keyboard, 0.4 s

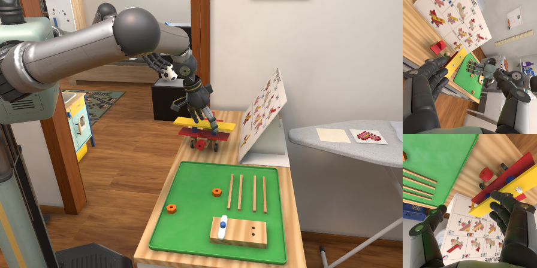R 15 483 1000, 30 93 20, -46 -4 89, 84, tips 0 -55 146, 23 47 147, 0 47 147, -23 47 147. L -147 312 1210, 80 49 -34, 18 -74 -64, 90, tips 0 56 146, 23 -51 147, 0 -51 147, -23 -51 147. Base. Camera 659, -1 47 88, 100 1 0

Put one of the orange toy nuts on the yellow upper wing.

R> d9 f9 s59 k9 q23 l7 x29 thumb 0 10 0 index 0 -14 0 middle 0 -13 0 ring 0 -13 0 L> d6 f70 s22 k28 q19 j12 x6 thumb 0 -1 -1 index 0 1 0 middle 0 1 0 ring 0 1 0
